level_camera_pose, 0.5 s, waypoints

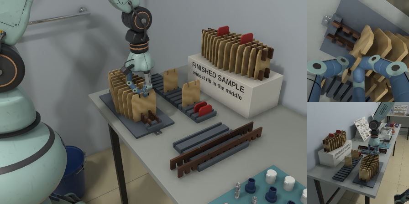R -60 455 830, 0 100 -2, -52 2 86, 5, tips 0 -13 146, 7 6 144, -7 6 145. Base. Camera 579, -3 52 86, 100 5 0
R485614458500600498448502586005t500500500i500500500m500500500 B500500500

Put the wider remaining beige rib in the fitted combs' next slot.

R486608458500600498448502586017t500496500i507502502m493502501
